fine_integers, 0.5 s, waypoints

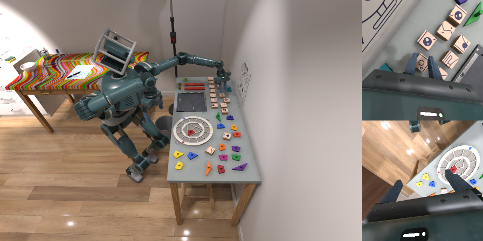R 398 -123 282, 0 0 -100, 0 100 0, 110. L 547 537 66, 39 -28 -88, -57 -82 0, 28. Base. Camera 953 -677 967, -41 59 -70, 85 53 -4
39775,-12344,28247,2,31413,11,11000,54700,53716,6629,27745,-8630,7048,2784,0,0,0

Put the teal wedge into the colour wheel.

39782,-12346,28238,2,31416,5,11000,55438,65961,5765,29154,-2871,9458,2783,-20,-16,-3
